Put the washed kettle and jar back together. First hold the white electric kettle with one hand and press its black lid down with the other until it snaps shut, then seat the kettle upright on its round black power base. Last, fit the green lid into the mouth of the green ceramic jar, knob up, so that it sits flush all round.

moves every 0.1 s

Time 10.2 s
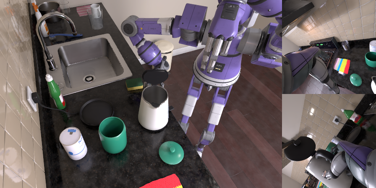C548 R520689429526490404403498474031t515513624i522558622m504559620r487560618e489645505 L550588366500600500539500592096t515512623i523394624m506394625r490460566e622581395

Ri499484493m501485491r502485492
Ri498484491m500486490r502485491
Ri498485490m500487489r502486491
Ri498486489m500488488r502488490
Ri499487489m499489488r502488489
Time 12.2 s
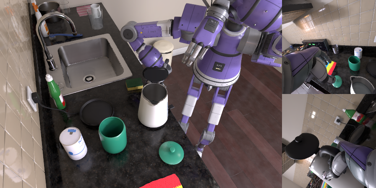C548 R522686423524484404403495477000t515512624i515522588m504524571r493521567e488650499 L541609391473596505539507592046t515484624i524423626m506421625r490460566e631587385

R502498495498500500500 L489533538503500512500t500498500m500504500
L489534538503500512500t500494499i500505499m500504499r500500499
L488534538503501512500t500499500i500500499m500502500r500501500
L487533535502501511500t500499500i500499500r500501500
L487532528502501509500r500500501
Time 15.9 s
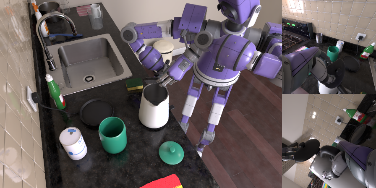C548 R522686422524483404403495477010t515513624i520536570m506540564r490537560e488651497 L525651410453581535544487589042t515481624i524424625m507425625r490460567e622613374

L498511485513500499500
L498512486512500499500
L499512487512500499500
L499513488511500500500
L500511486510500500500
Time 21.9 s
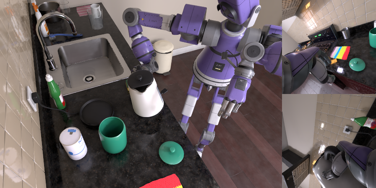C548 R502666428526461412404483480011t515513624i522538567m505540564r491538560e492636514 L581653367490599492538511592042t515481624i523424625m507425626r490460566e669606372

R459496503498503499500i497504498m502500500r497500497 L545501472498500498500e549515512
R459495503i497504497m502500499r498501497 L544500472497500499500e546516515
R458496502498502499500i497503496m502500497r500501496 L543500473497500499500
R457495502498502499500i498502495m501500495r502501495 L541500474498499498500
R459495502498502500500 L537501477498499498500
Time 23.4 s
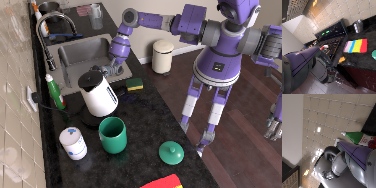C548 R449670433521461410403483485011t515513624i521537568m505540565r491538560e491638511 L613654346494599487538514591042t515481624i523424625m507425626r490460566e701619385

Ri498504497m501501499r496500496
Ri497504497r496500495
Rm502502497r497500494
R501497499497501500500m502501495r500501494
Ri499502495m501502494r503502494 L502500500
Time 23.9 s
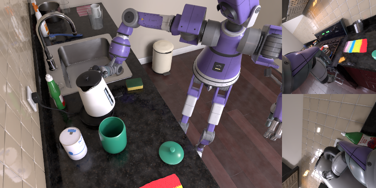C548 R449670433520461410402483486011t515513624i519538569m506540566r487537559e491637511 L613654346494599487538514591042t515481624i523424625m507425626r490460566e701619385

R502497499497500500500
Ri502502496m499500498r503502500
Ri504502496m498500497r504503500
Rr503505500
Ri503502495m499501495r502505498
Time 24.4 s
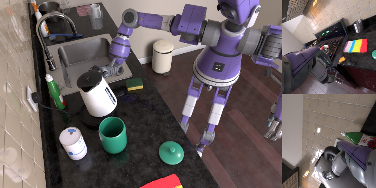C548 R449670433520460410402483486011t515513624i522538569m504540565r491538561e490638511 L613654346494599487538514591042t515481624i523424625m507425626r490460566e701619385

R501497499497500501500i501502494m500501495r501504496
R499498498497500504500i498501493m502501494r499502494
R498499496498500506500
R497499495498500507500
R496499495498500508500
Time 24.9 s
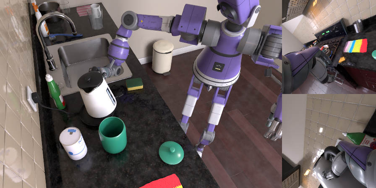C548 R448671431523462411404476486011t515513624i521537568m505540564r491539560e490640508 L613654346494599487538514591042t515481624i523424625m507425626r490460566e701619385

R496499495498500508500i499504497m500501499r498498498
R497501496498500507500i498504498r497497496
R499505497498500505500m500502499r497497495
R500506499498501503500i497504498m501502497r498498495
Rm501502496r500500495
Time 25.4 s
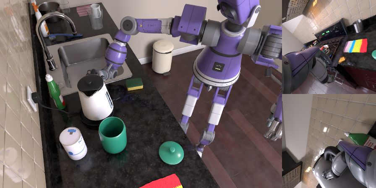C548 R446674430527465410407466486011t515513624i520538568m505540566r488535558e488645503 L613654346494599487538514591042t515481624i523424625m507425626r490460566e701619385

R501497500i498504497m501502495r502503496
L502500501
hold
Ri503502496m499500498r502505501
Ri504502496r502506501
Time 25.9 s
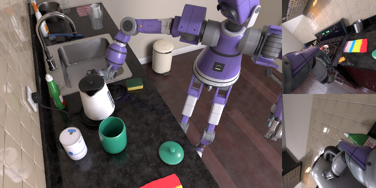C548 R446674430527465410407466486011t515513624i519538568m506540565r490536559e488645503 L613654346494599487538514591042t515481624i523424625m507425626r490460566e701619385

R502496500m499501497r502507501
Ri503502496m499502496r501505499
Ri501502495m500502495r500501497
Ri499502495m501503494r499497494
Ri497504497m501500499r498494497
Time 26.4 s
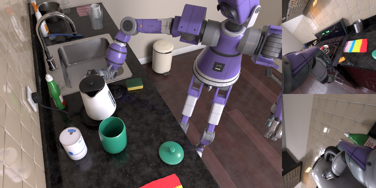C548 R446674430527465410407465486011t515512624i522537568m505540565r491541561e488645503 L613654346494599487538514591042t515481624i523424625m507425626r490460566e701619385

R500496499498499500500i497504497m502501499r497493496
R496496498498499502500i497504497m502501498r496493496
R491496496497500504500i497504497m502502497r498496496
R489498495497501504500m501502495r501500497
R491499496497501504500m500502494r504505500
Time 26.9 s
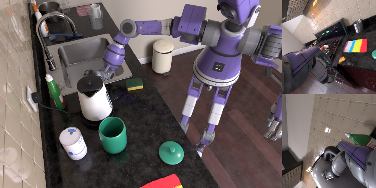C548 R443674429529465411409461486012t515512624i519538568m506540565r487533557e488647500 L613654346494599487538514591042t515481624i523424625m507425626r490460566e701619385

R496501498
R500502499
R501503501499500500500
R502502501
R502502501500500500500
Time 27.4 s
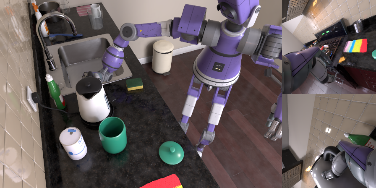C548 R441677429529467410410459486012t516512624i518538568m506540565r491536559e488650498 L613654346494599487538514591042t515481624i523424625m507425626r490460566e701619385

R502502500500500500500
R502503501501500500500
R503504500
R502502500
hold
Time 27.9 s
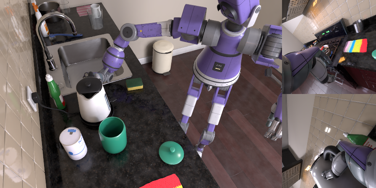C548 R442679429529468410410460485013t516512624i518540568m506540565r491536559e488650498 L614654346494599487538514591042t515481624i523424625m507425626r490460566e701619385

hold
R501503500502500500500t499500500i501501498m500500499r499501499
Rt500499500i500499500r500499500
R500502501501500499500i500500501m500501500r500500501
R500502502500500498500t500498500i500501501m500501500r500501501
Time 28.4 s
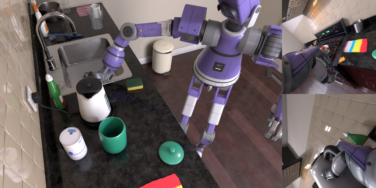C548 R442679429530471409410460483013t517512624i518539569m506540565r491536560e488650498 L614654346494599487538514591042t515481624i523424625m507425626r490460566e701619385

R500502503501500497500t500497500m500501500
R499503505502500495500t500496500i500501503m500501503r500500504
R498504510506499491500t499490501i504512538m499509536r498508538
R496505515510497487500t499490501i505539553m498543556r495544558
R496505516511497485500t499493500i505546544m499548548r495548549
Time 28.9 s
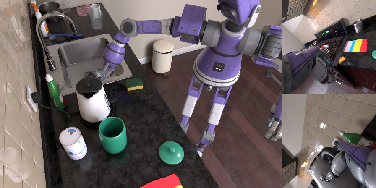C548 R441681433529475408406473478032t516502625i522550607m505549603r489544599e488645503 L614654346494599487538514591042t515481624i523424625m507425626r490460566e701619385

R497505514511497485500t499499500i501534518m499537522r497536522
R498504511509497488500t500502499i498514503m499513504r501517504
R497502510507498492500t500504500i498506501m500503501r501509501
R495503515506498496500i498504500m500503500
R493504521505498499500t500502500i499503500m500502501r501504500
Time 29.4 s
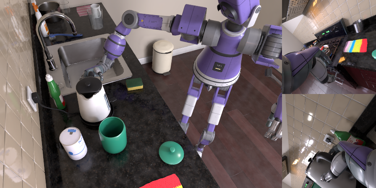C548 R440683440529483406404495471069t515503625i522587625m504587625r487588621e490639510 L614654346494599487538514591042t515481624i523424625m507425626r490460566e701619385

R490503526503497500500m500502501
R488501528501497500500
R487500532500496500500i500501500r500501500
R486498535500497500500
R486495536500498500500
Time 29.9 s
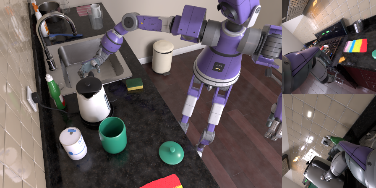C548 R434684456535486407406496466070t515504625i521589625m504589626r487589621e490642509 L614654346494599487538514591042t515481624i523424625m507425626r490460566e701619385

R486492535
R490492526500499500500
R494493517
R497496508
R499499503
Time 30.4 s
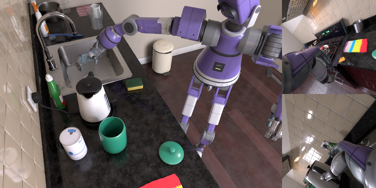C548 R429680468536487408407496464070t515504625i521589625m504589626r487590621e490645508 L614654346494599487538514591042t515481624i523424625m507425626r490460566e701619385

hold
hold
hold
hold
R499500500
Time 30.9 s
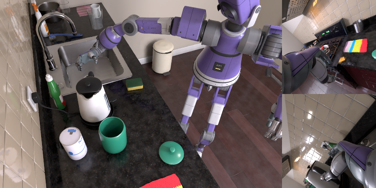C548 R429680468536486408407496464070t515504625i521589625m504589626r487590621e490645508 L614654346494599487538514591042t515481624i523424625m507425626r490460566e701619385

R498501500
hold
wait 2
Ri500501501
Rt500496500i501505501m500503500r500493500
Rt500490500i501509500m501509500r501470490
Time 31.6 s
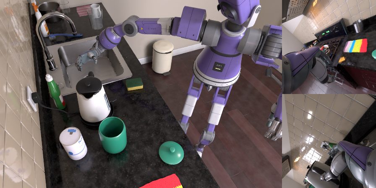C548 R429681468536486408407496464072t515504625i521591626m504590626r487588621e490646507 L614654346494599487538514591042t515481624i523424625m507425626r490460566e701619385

Rt500486499i502510499m502514500r502453466
Rt500488498i502511498m502514499r502461450
Rr502482458
Rt500497499r501497478
Rm500501500
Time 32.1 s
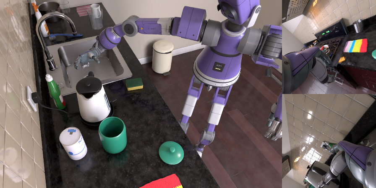C548 R429681468536486408407496464096t515488623i524605624m506606625r490540568e490646507 L614654346494599487538514591042t515481624i523424625m507425626r490460566e701619385

Rr500500498
hold
hold
R502500500t500502501i500499501m500498501
R509498501502499502500t500511501i500490501m500493500
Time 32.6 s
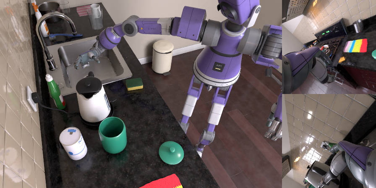C548 R429681468536486408407496464096t515488623i524605624m506606625r490540566e490646507 L614654346494599487538514591042t515481624i523424625m507425626r490460566e701619385

R518496504504498505500t500517501i500484501m500488500
R532494507507496508500m500488500
R543494508510494511500t500512500i500489500m500488500e514460531
R550492507512493513500t500512500i500488500m500488500e520457535
R553492505513492514500t500513500i500488500m500488500
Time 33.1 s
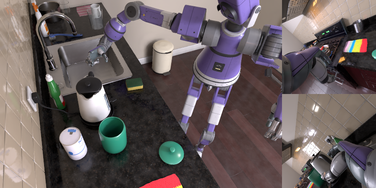C548 R447679471543505410411488457062t515509624i524584625m506588625r490540566e496628520 L614654346494599487538514591042t515481624i523424625m507425626r490460566e701619385

R552492500513492514500t500505500i500495500m500488500
R549494493513492513500t500503500i500495500m500495500
R548496485513492514500t500502500i500497500m500495500
R546497478513492514500t500509499i500495499m500496499r500500499
R543498470513492514500t500501500i500499500m500498500
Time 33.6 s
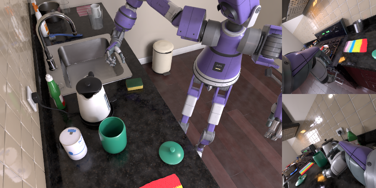C548 R473677466549537421422479442042t515518624i524575625m506576625r490540566e507607528 L614654346494599487538514591042t515481624i523424625m507425626r490460566e701619385

R540500463513492513500t500507499i500496499m500496499
R535502457512493512500t500497500i500501500m500500501
R532503452511494512500e505493501
R528504451510494512500t500496501r500500501e500501501
R528504449510494512500m500501500e494508499
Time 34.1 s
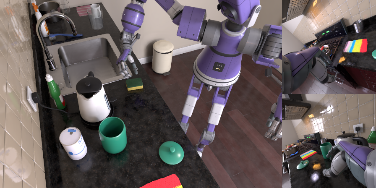C548 R491679443546563438435476428041t515518624i524575625m506575626r490540566e511600528 L614654346494599487538515591042t515481624i523424625m507425626r490460566e701619385

R527505448510495511500e489517499
R527504448510495511500e484532501
R528505449510494511500e478552501
R528504451510494511500e472561491
R528504449510494511500
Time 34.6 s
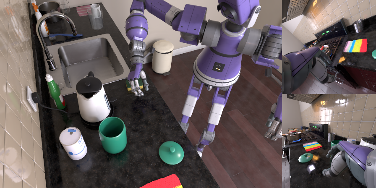C548 R506682416538582457448480417042t515518625i524575625m506575626r490540566e501620526 L614654346494599487538514591042t515481624i523424625m507425626r490460566e701620385

R525503448510495511500
R526504447510496512500
R526505450510496512500
R528505450510495511500
R528505450510495511500e494528416
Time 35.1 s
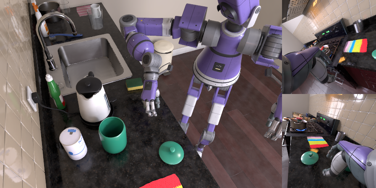C548 R519685389523594476460487409042t515518625i524575625m506575626r490540566e485642492 L614654346494599487538515591042t515481624i523424625m507425626r490460566e701620385

R529506448510495511500e503520414
R529506448510494512500
R529509451510494511500
R528510454509495510500
R521521465507496508500
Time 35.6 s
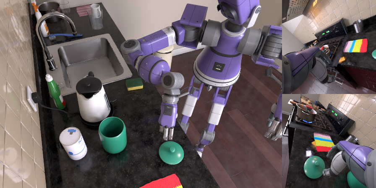C548 R533689363505600496471498404042t515518625i524575625m506575626r490540566e492649449 L614654346494599487538515591042t515481624i523424625m507425626r490460566e701619385

R513529477504497506500
R506530489
R502524497
R500514501
hold
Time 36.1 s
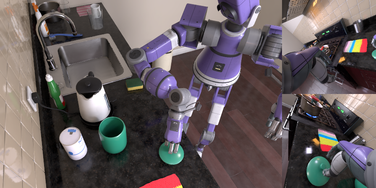C548 R537701357500600500474500403042t515518625i524575625m506575626r490540566e497655442 L614654346494599487538514591042t515481624i523424625m507425626r490460566e701619385

hold
hold
R499506500t500502500m500499500
R499513501t500508499i500498500m500496499r500500499
R500517501t500502500i500499501m500498500
